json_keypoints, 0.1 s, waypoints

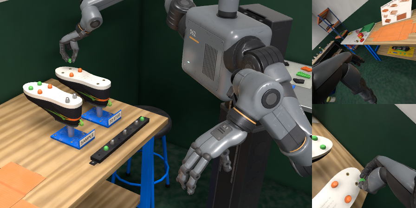R 412 -593 230, 1 0 -100, 71 -71 1, 9, tips 17 32 124, 24 57 124, 6 58 124, -14 43 56. L 413 473 382, 0 0 -100, -100 0 0, 96, tips 17 13 122, 29 -106 123, 6 -107 125, -18 -107 121. Base. Camera 879 1078 978, -42 -77 -49, -89 45 5
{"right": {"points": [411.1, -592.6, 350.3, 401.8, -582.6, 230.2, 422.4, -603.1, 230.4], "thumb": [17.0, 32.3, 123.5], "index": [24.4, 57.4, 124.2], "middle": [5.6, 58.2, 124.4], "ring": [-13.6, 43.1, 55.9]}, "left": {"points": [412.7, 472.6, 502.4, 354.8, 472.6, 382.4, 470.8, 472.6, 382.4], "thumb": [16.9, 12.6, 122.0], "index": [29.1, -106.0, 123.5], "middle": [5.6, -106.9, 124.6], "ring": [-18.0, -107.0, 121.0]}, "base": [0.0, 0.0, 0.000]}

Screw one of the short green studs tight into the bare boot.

{"right": {"points": [412.5, -588.8, 331.7, 406.5, -582.0, 211.6, 420.7, -596.1, 211.7], "thumb": [17.1, 40.3, 121.4], "index": [24.6, 54.7, 122.4], "middle": [5.6, 53.3, 122.4], "ring": [-13.5, 43.1, 55.9]}, "left": {"points": [413.5, 471.6, 502.6, 355.5, 471.5, 382.6, 471.5, 471.6, 382.6]}}
